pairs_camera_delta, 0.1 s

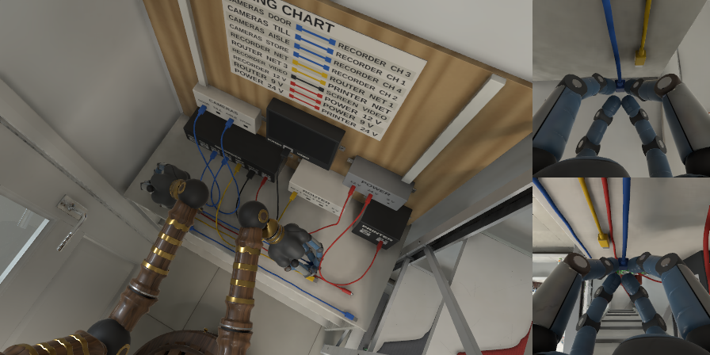R 138 262 1185, 61 57 55, 78 -54 -31, 11, tips 0 -17 179, 21 4 178, 0 14 175, -14 0 176. L -356 17 1280, -57 -10 81, 2 99 13, 14, tips 0 19 178, 21 -2 178, 0 -14 175, -14 0 175. Base. Camera 1264, 0 -37 -93

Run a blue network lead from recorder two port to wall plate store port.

R: position x=-16 y=+10 z=-33 rotation rx=+0.0 ry=-0.9 rz=-2.3 grip=-11 thumb thumb_x=+0 thumb_y=+6 thumb_z=-3 index index_x=-9 index_y=-4 index_z=-4 middle middle_x=+0 middle_y=-2 middle_z=+0 ring ring_x=+2 ring_y=+0 ring_z=-1 | L: position x=-10 y=+12 z=-34 rotation rx=-0.1 ry=+0.6 rz=+1.4 grip=-14 thumb thumb_x=+0 thumb_y=-5 thumb_z=-3 index index_x=-8 index_y=+5 index_z=-4 middle middle_x=+0 middle_y=+2 middle_z=-1 ring ring_x=+2 ring_y=+0 ring_z=-1 | base forward=+0 left=+0 turn_left=+0.0
